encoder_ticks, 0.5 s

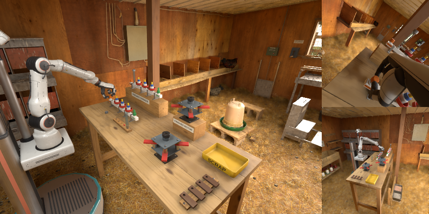R joints -30 6 112 -55 33 56, 626 257 940, 15 0 -99, 99 2 15, 8, tips 25 46 154, 25 87 156, 9 64 89, -15 61 80, -31 59 72. Torso joints 402. Base. Camera 76 -1236 1522, 56 72 -41, 79 -61 0
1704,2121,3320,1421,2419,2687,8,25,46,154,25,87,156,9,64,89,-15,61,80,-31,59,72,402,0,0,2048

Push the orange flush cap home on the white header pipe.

1720,2152,3262,1558,2479,2517,0,26,58,148,27,74,150,9,64,89,-15,62,79,-31,59,72,402,0,0,2048
